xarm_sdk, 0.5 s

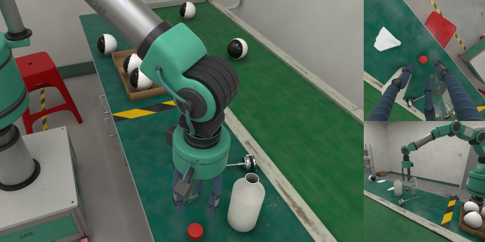R 777 549 133, -1 0 -100, 0 -100 0, 60. Camera 1111 380 689, -70 28 -66, 36 93 1
arm.set_servo_cartesian([776.6, 548.5, 133.0, 179.8, 0.7, -0.1])
arm.set_gripper_position(400)

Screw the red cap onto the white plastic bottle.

arm.set_servo_cartesian([792.0, 547.0, 61.5, 180.0, 0.0, 5.6])
